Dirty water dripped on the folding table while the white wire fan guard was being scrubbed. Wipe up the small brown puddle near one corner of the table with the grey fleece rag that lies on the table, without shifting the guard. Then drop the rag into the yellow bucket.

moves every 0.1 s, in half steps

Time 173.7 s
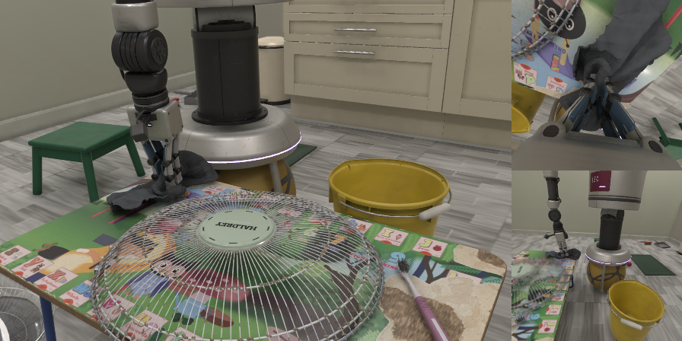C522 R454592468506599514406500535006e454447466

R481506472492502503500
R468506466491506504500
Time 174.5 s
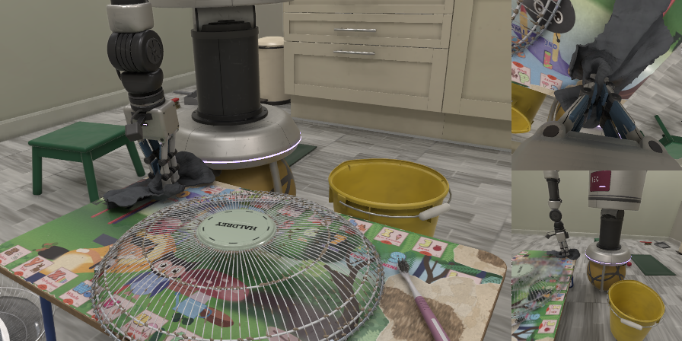C522 R452592470506599515407500538006e451447467

R558504526508484497500
R541504497502484499500
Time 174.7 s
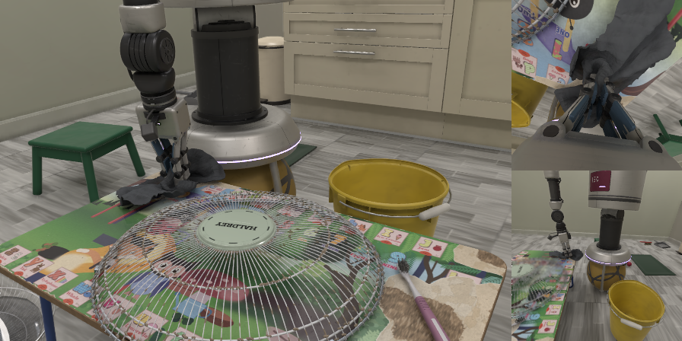C522 R459592473506598518405500532006e455447465

R517504467496490501500
R488504448491498501500
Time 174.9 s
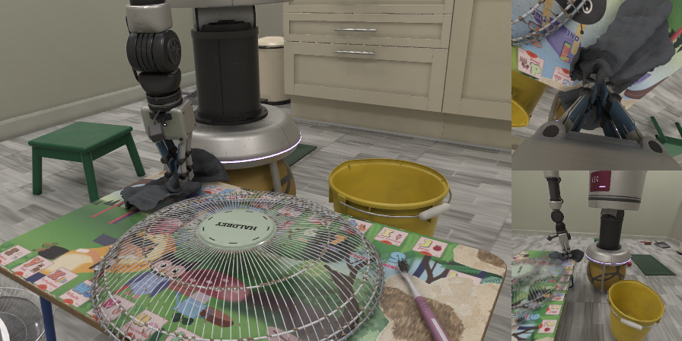C522 R460592470505598517404500530006e458447464

R465504444488504503500
R449504452489510505500
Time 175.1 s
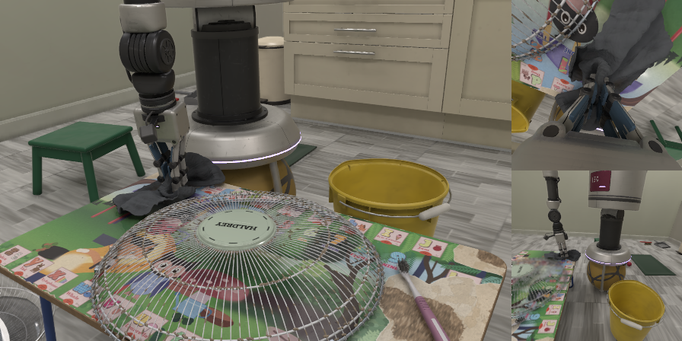C522 R456592465505599513405500531006e457447465

R444502465491514504500
R453502495497516502500
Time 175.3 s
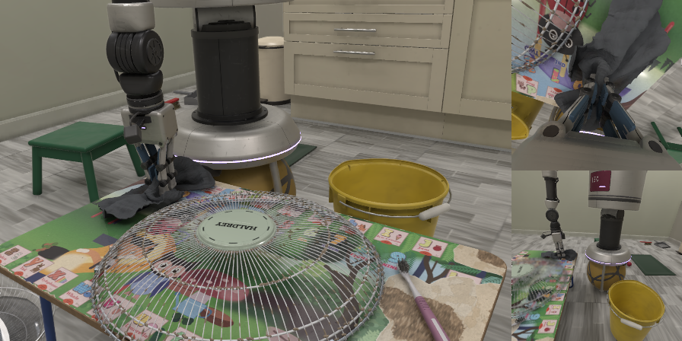C522 R451592462504599510407500536006e454447466

R472504526502512499500
R499504546506506498500
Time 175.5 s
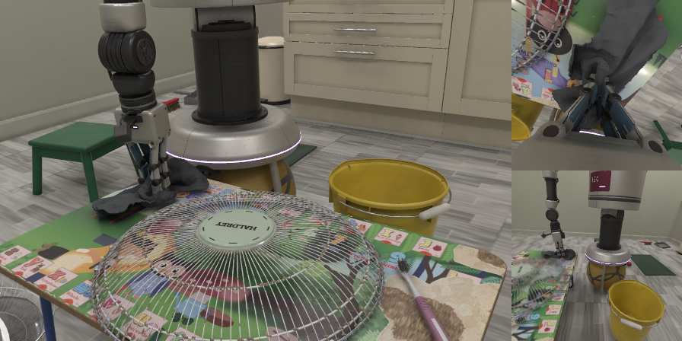C522 R449592464505599511408500539006e450447467

R525504556509500496500
R545504550511492495500
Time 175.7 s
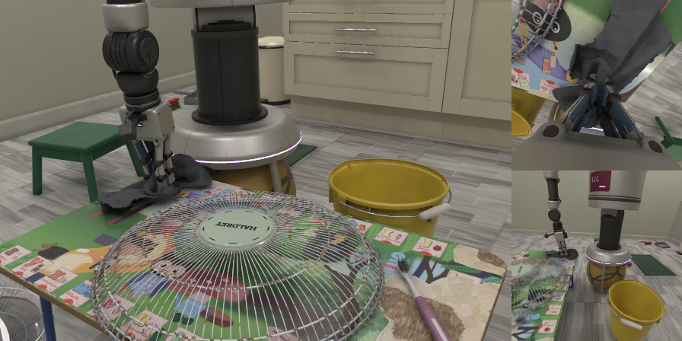C522 R451592469506599514408500539006e450447467

R555502543511488495500
R556490528509484496500
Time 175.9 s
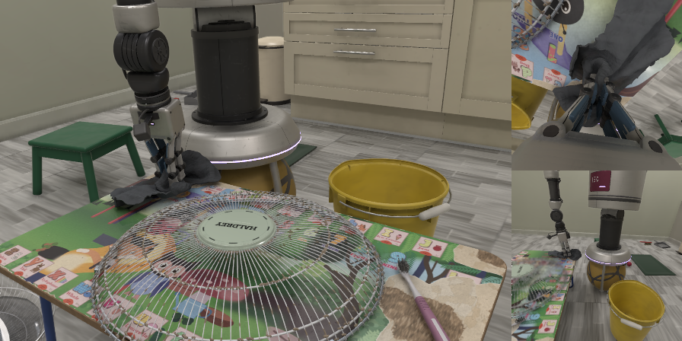C522 R457592473507598518406500535006e453447466

R552474514508482497500
R542446499506484498500
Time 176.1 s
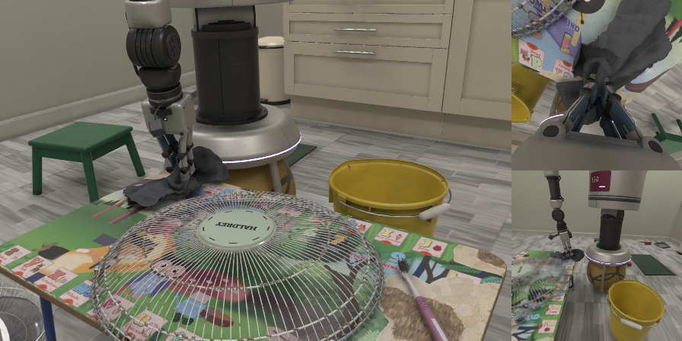C522 R462589474506598520404500529006e457445464

R536424493508484497500
R541416490508482497500
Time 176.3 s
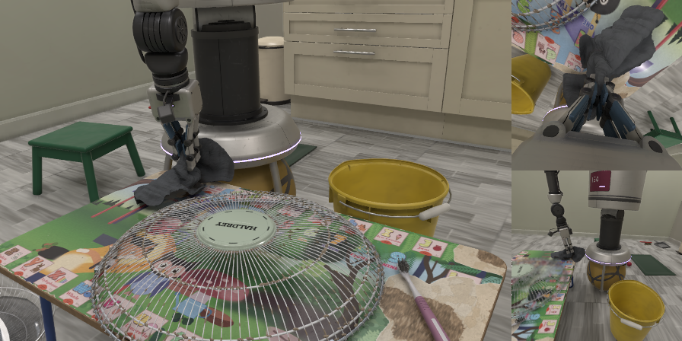C522 R464583473506597522403500526006e461438460

R556424490506476498500
R578442492504468499500
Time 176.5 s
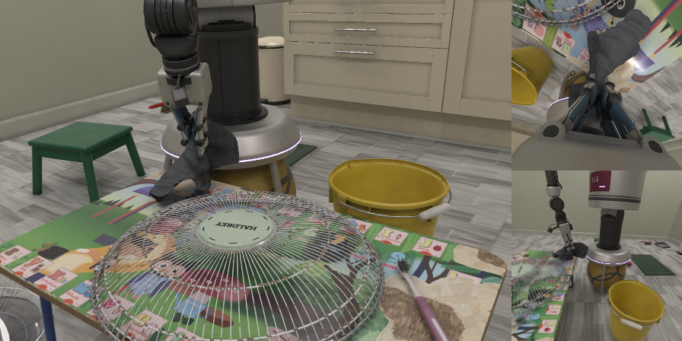C522 R471574472504597524401500516006e466431456

R594458491502462499500
R600470492502458499500
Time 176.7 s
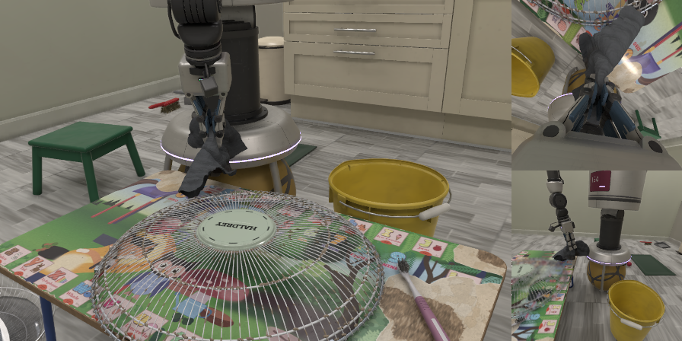C522 R481570471500597525400500502006e477427454

R594474491500460500500
R575480494499468498500
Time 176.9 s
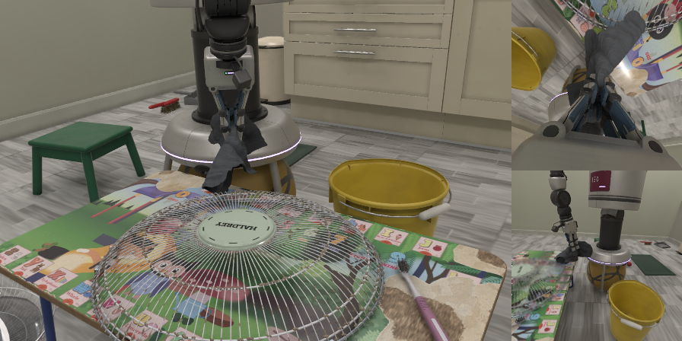C522 R490568471497597525401499489006e489424454

R554486495499478498500
R527492497
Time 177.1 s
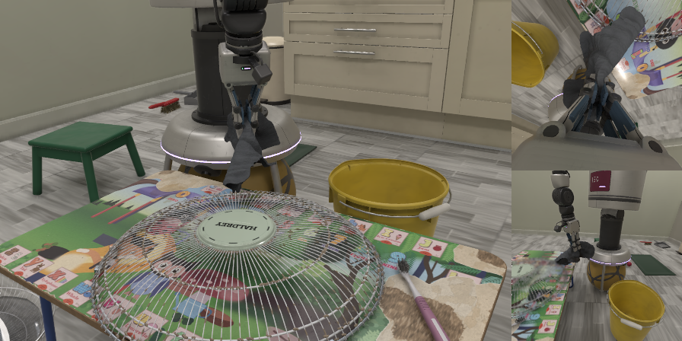C522 R494566470495597524401499483006e496422454

hold
R500500500
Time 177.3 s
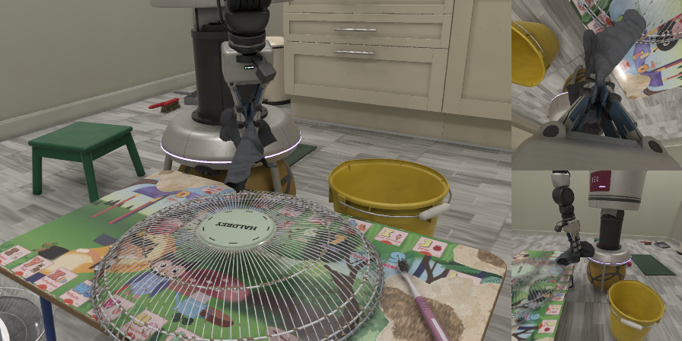C522 R495566470495597524402500483006e498422455

hold
hold
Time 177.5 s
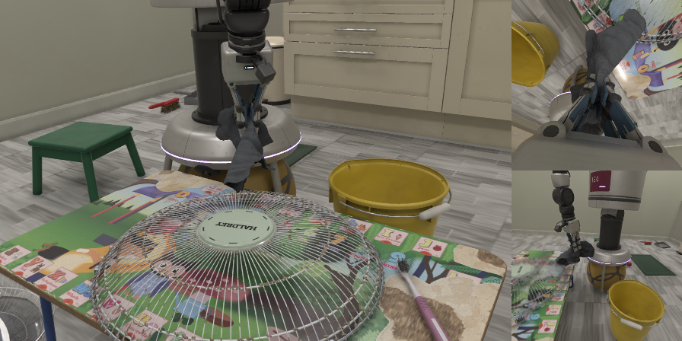C522 R495566470496597524401500483006e498422455

R500500500500498500500
R504500502500496500500
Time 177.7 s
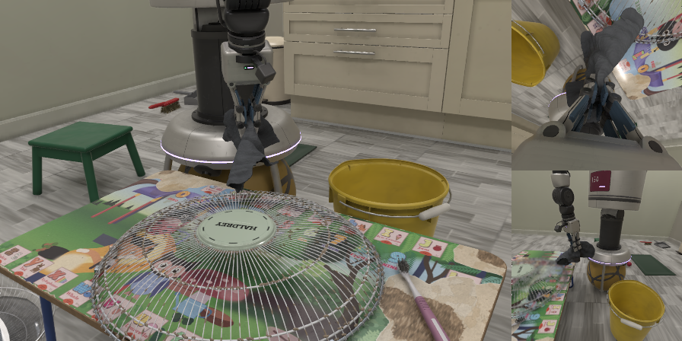C522 R495566470495597524402500482006e498422455

R517502508500492500500
R536502515502484499500
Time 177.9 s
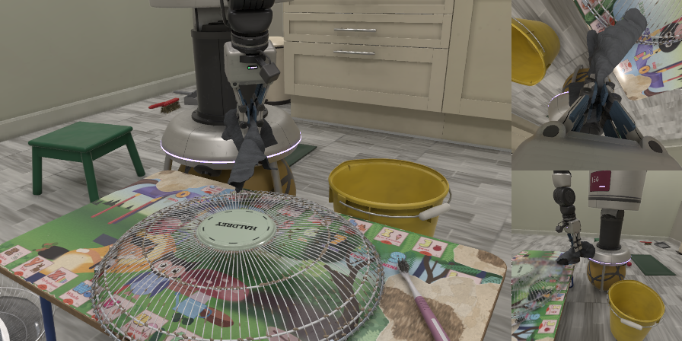C522 R496566471495597524402500480006e499422455

R559504524502474499500
R576504532500466500500
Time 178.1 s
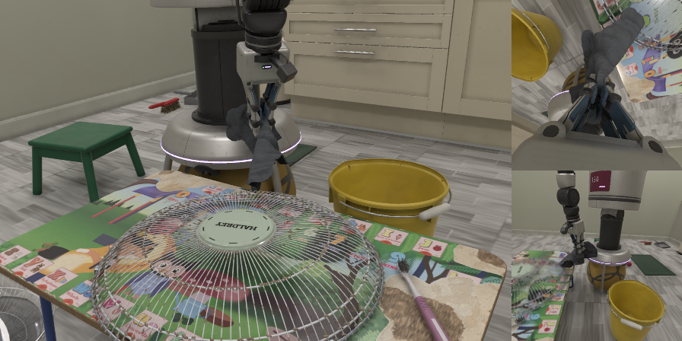C522 R501567473493597525404500473006e505422456

R586504537500462500500
R590506539500460500500
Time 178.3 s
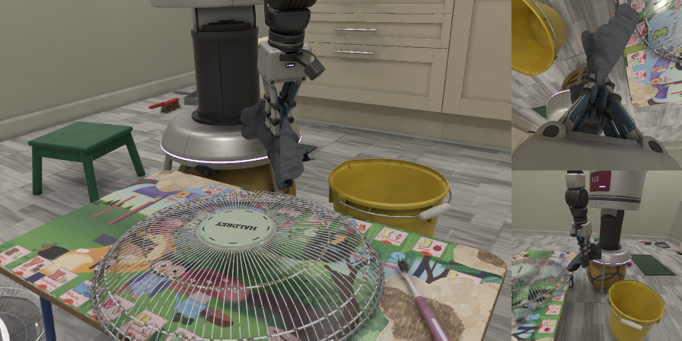C522 R510567477490597523408500461006e516423460

R590506539499460498500
R590508542499460498500
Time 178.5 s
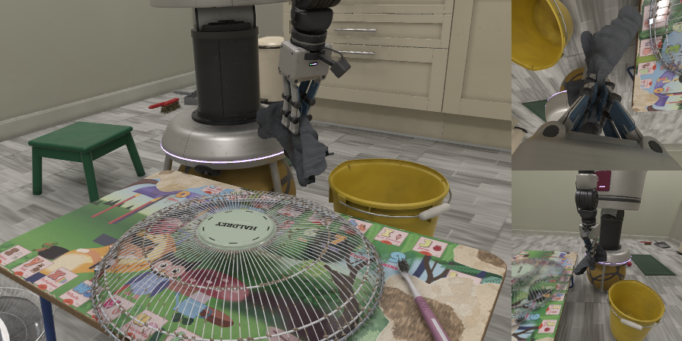C522 R518568481487597521414500449006e527424466

R591510543498460497500
R592512545497460495500
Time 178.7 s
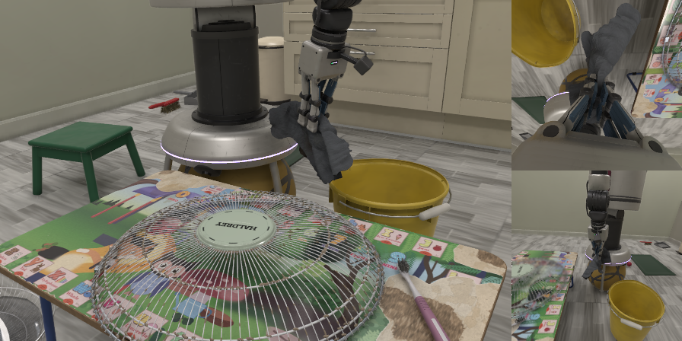C522 R529569486484597518424500435006e537424473

R592512545497460495500
R590514546496462493500
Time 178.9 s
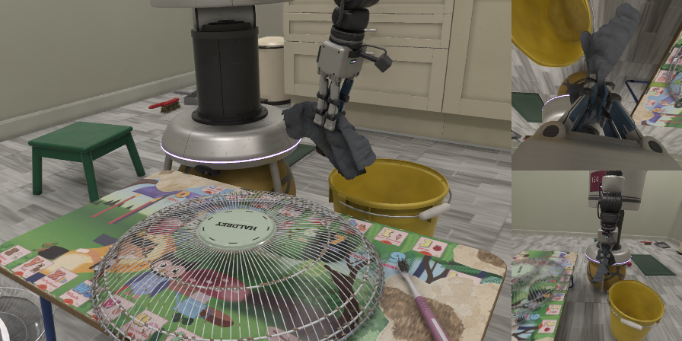C522 R538570491483598514434500425006e545425481

R591516548496464493500
R591518551495466492500
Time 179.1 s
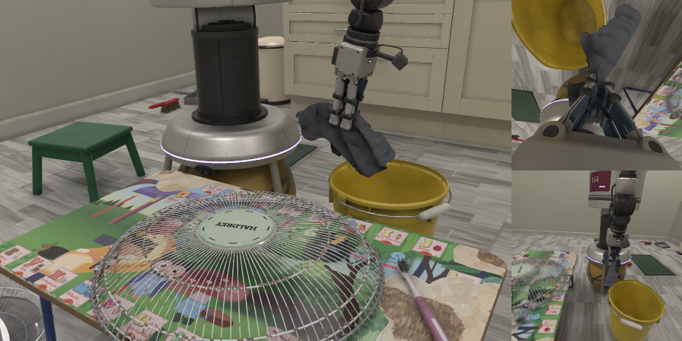C522 R545572495483598512441499420006e552427490

R588518550496468491500
R586522551495470489500
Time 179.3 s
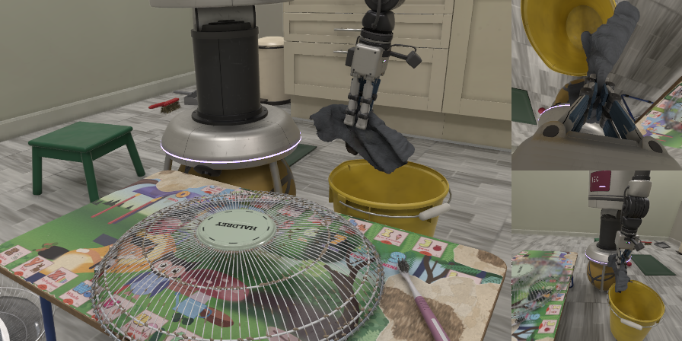C522 R553573500485599508450499413006e557428498

R583524551497472488500
R581530550497474488500
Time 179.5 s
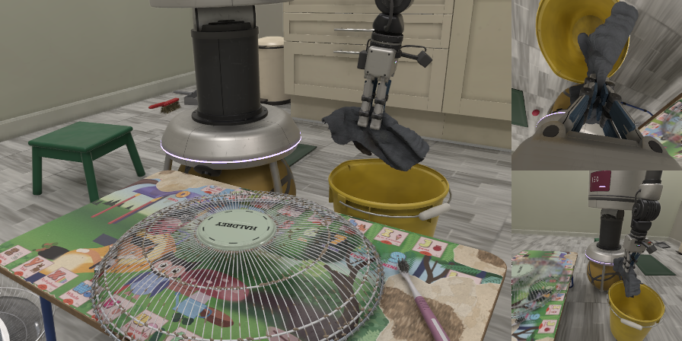C522 R564576506489599505461500408006e560430506

R571538547497478488500
R561546539497482488500
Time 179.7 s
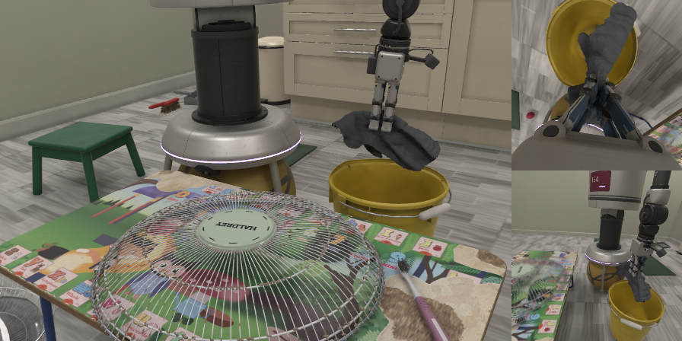C522 R569579510491600503466500406006e562434512

R546552530497486488500
R532558520498490489500
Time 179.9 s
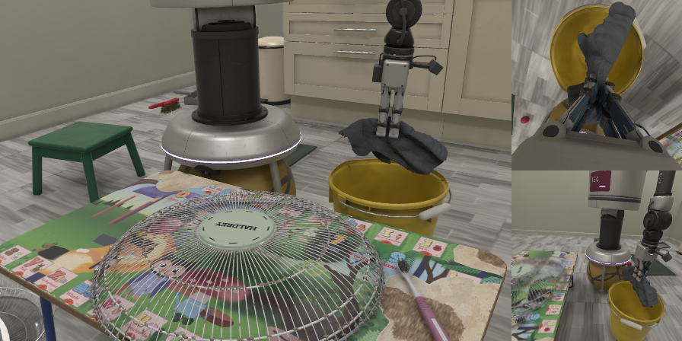C522 R574584513495600502471500404006e562439517

R519562511496494491500
R512562507497498492500
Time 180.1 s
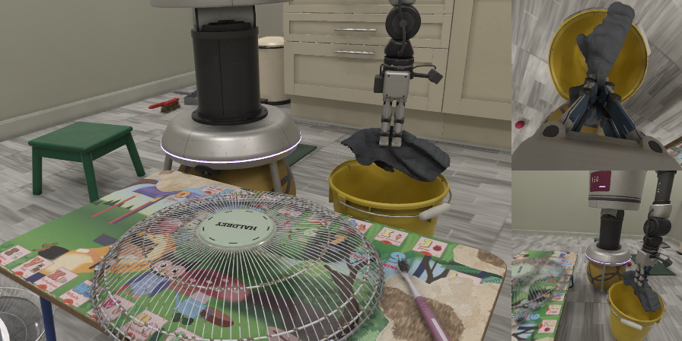C522 R576592515498600500473500404006e559446520

R504552502497498492500
R500540500
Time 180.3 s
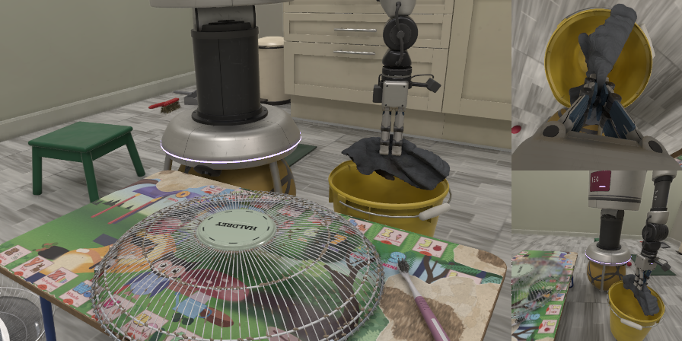C522 R576597515500600500474500404006e557452521

R499522498499500496500
R500508500
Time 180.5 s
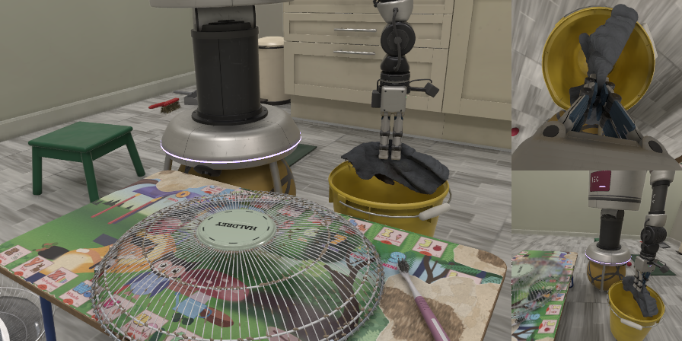C522 R576599515501600500473500404006e555455521

hold
hold
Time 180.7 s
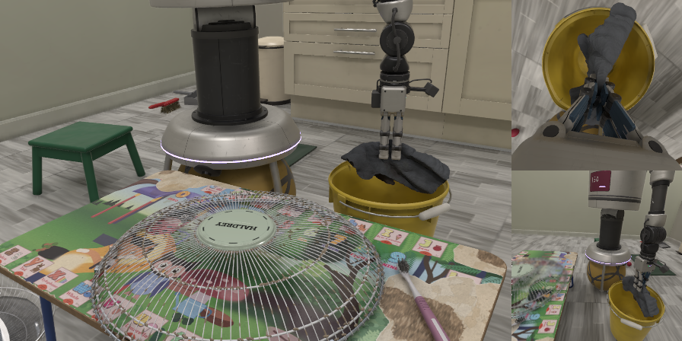C522 R576599515501600500473500404006e555455521

hold
R500498500500500500540
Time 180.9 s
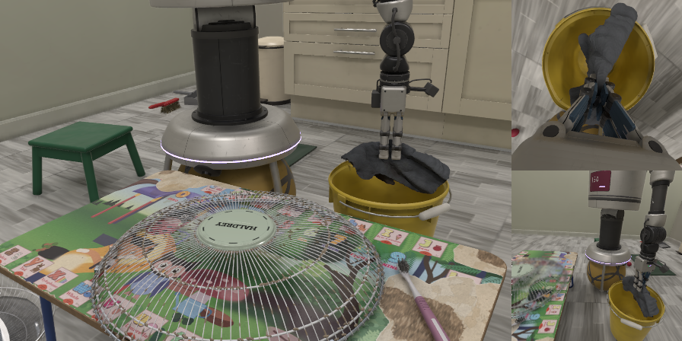C522 R576598515501600500473500404007e555455521

R500498500500500500540
R500498500500500500540
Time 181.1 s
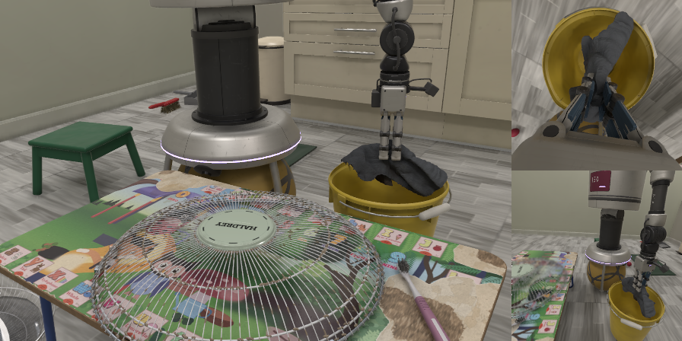C522 R576598515501600500473500404018e555455521

R500496500500500500540
R500490500501500502540
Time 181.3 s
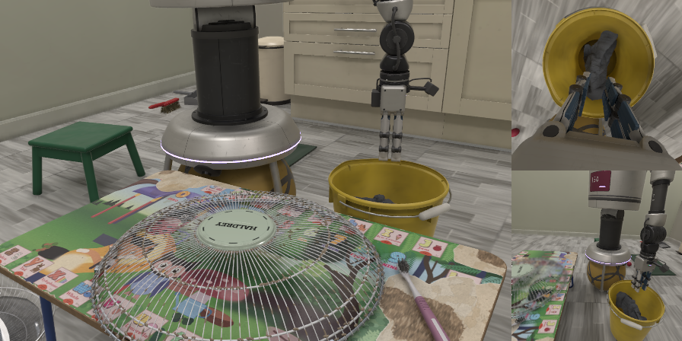C522 R576598515501600500473500404035e555454521

R502480499501500502540
R502466499501500504540
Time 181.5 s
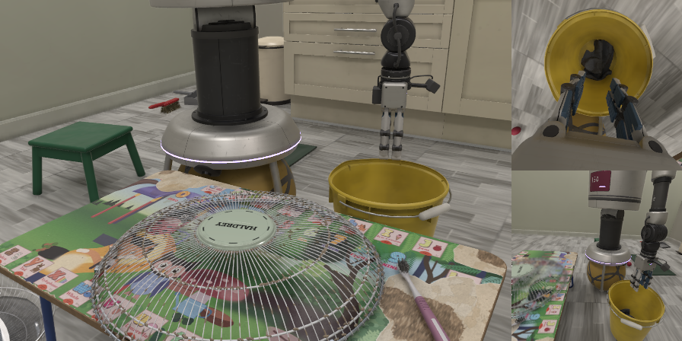C522 R577596515501600500473500404049e556452521

R500454500502500506540
R500438500502498506540
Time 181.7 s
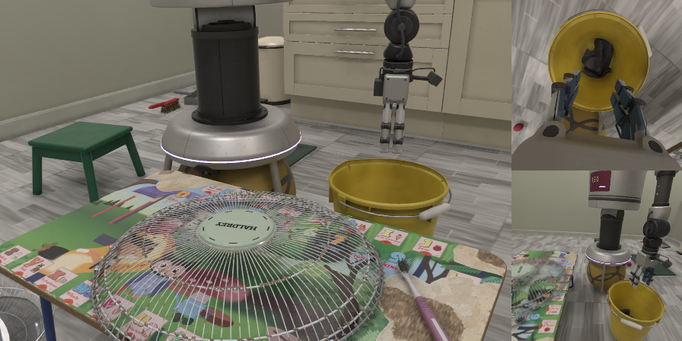C522 R577591515499600500473500404071e559448520

R500428500502500506533
R502424499502500506500
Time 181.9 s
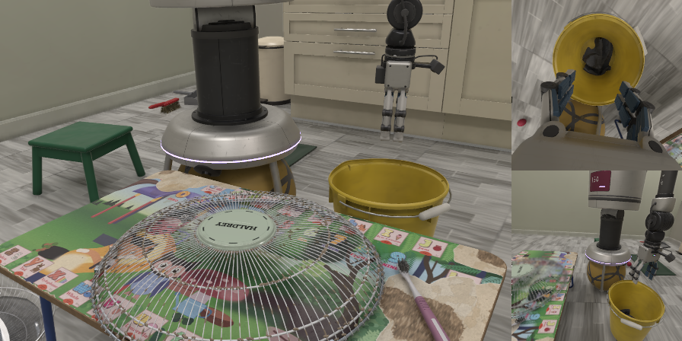C522 R577583515497600501473500404089e562440519

R500428500502500506500
R500436500
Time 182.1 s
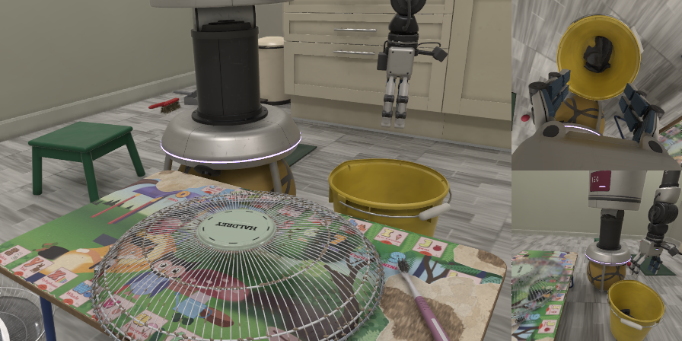C522 R577576515495600501474500404100e564433519

R500446500502500503500
R500460500
